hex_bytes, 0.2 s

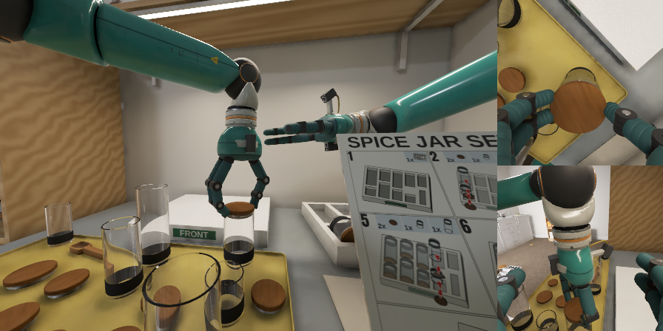R 62 -38 341, -99 10 -14, -14 1 99, 120, tips 0 -69 146, 12 68 147, -12 68 147. L -18 101 318, -2 100 -1, 85 2 53, 51, tips 0 33 144, 12 -34 146, -12 -35 146. Base. Camera 237, 0 8 100, 100 0 0

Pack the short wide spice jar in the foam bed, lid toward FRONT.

8008008008008008000CE8008008008008008008008008007FF8047B2800800800B6A800800800800800800800800800800800800
